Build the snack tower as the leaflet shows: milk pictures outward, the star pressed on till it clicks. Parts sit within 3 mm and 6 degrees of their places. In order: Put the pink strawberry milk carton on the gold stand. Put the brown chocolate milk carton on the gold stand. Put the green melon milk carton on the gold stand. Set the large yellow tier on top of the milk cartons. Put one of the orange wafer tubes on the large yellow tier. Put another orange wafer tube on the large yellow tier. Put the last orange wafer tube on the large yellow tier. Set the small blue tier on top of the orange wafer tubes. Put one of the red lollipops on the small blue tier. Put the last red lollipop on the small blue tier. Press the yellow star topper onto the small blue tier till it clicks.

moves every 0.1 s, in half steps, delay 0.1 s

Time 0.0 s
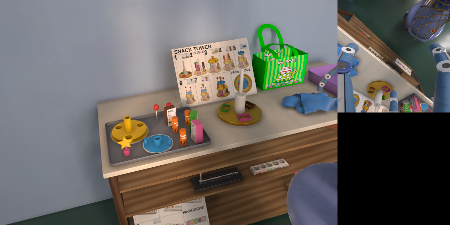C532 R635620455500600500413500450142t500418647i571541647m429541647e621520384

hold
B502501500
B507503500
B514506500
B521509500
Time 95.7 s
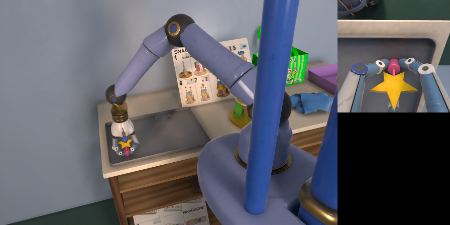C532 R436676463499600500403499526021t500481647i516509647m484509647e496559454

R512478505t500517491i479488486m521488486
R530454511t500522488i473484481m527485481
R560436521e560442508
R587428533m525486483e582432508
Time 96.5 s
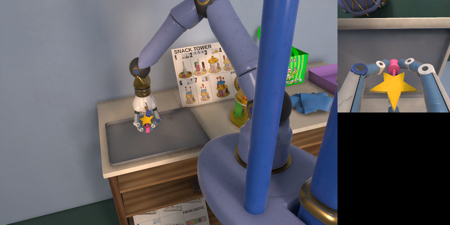C532 R461654473499600501404499527018t500483646i515509646m486508645e518540454

R608430539498504499500
R606432541498504499500
R608432542498504499500
R609432540498504499500
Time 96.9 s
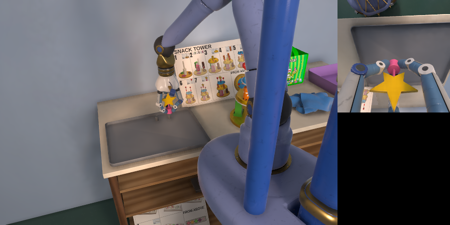C532 R484639482499600501405499530018t500483646i515509646m486508645e537528447

R611434542498504499500
R609434543
R609436543500504497500
R611436542500504497500
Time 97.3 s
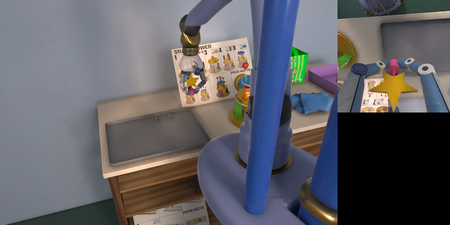C532 R507625490499600501405498532018t500483646i515509646m486508645e549521435

R611436542498504499500
R612436543498504499500
R612438543
R612440543500504497500
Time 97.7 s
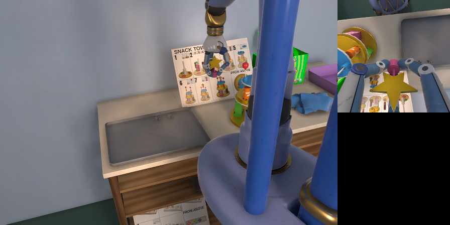C532 R531611499499600500406499535018t500483646i515509646m486508645e553518427

R617446544
R618456545500504500500
R620474546500504500500e544514531
R618498545501504498500
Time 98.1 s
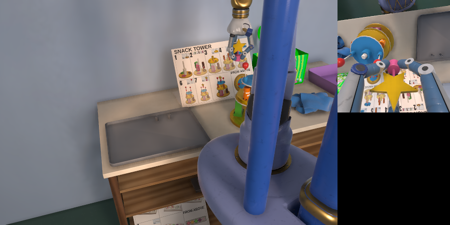C532 R556601508499600500407499538018t500483646i515509646m486508645e558519428

R600536538501504498500
R574568527
R541576516
R518564507
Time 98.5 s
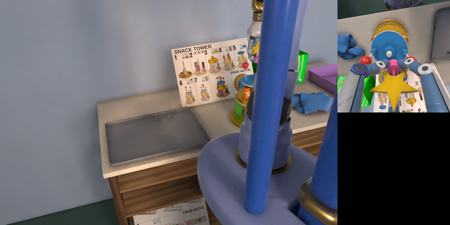C532 R575610516499600500408499539018t500483646i515508646m486509645e568524437

R503538503
R500514500
hold
hold
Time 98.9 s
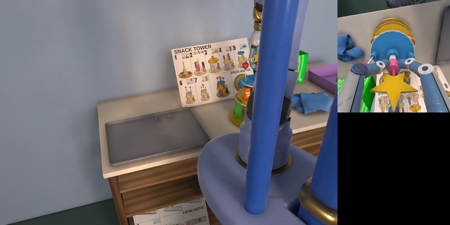C532 R576617516499600500408499539018t500483646i515508646m486509645e570526440

R501506498498500499500
R503512497
R503516497
R501516498
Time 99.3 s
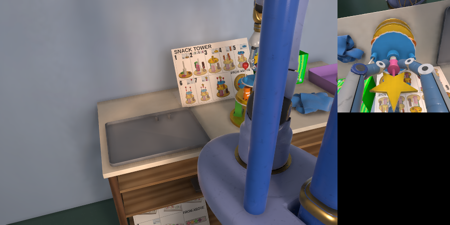C532 R576618516500600500408500539018t500483646i515508646m486509645e570526440

R500514500
R500514500
R500512500
R500510500
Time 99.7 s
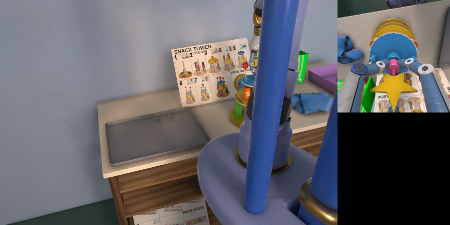C532 R576622515500600500408500539018t500483646i515508646m486509645e571526441

R500508500
R500508500m524485483
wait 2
R500502500
R500496500
R500496500
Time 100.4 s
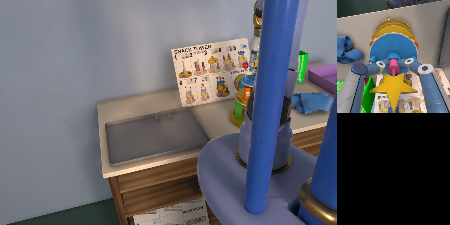C532 R576622515500600500408500539018t500483646i514508646m486509645e571527441

R500496500
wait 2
R500498500t500511495i486492492m513492493
R500500500t500501500i499500500m501500500
Rt500499500i501500500m499500500
Rt500499500i501501500m499501500
Rt500498499i501501499m499501499
R500498500t500498499i502501499m498501499
R500484500t500497500
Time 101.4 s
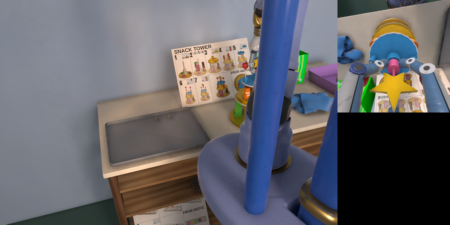C532 R576622515500600500408500539023t500480646i517510646m483510646e571526441

R500464500t500499500
R500436500t500499501i502501501m498501501
R500414500t500498501i502501501m498501501
R495404496i502501501m498501501
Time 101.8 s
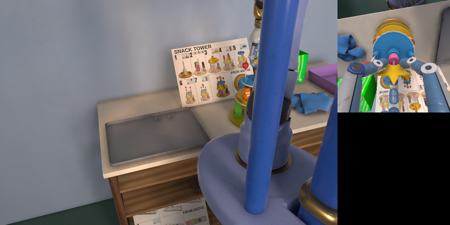C532 R576612516500600500408500539028t500478646i519511646m481511646e570525439

R485406490
R462424471498500499500
R440444456
R440460453500500500500
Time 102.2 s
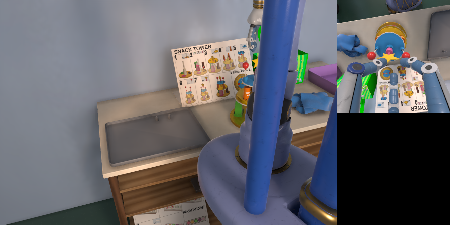C532 R571594511501600500408501539030t500476647i520512646m480512646e565521432

R452472463m499500500
R474486478
hold
hold
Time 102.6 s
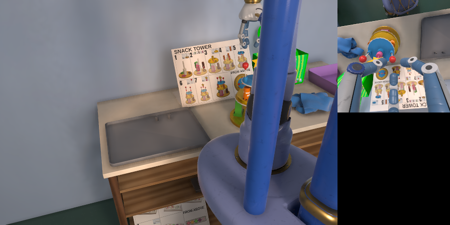C532 R562589505501600501408500539031t500476647i520512646m479512646e558518424

hold
hold
hold
hold
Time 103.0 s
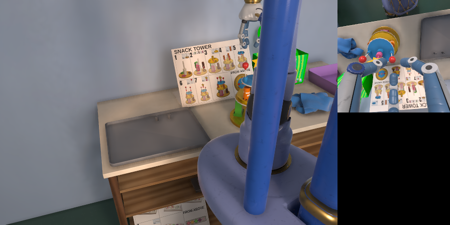C532 R562589505500600500408500539031t500476647i520512646m479512646e558518424

hold
hold
hold
hold
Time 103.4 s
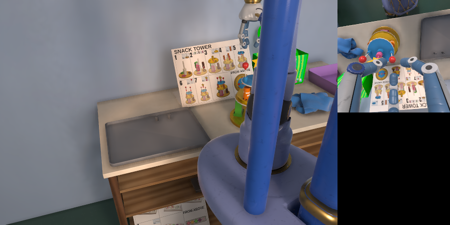C532 R563589505500600500408500539031t500476647i520512646m479512646e558518424

done
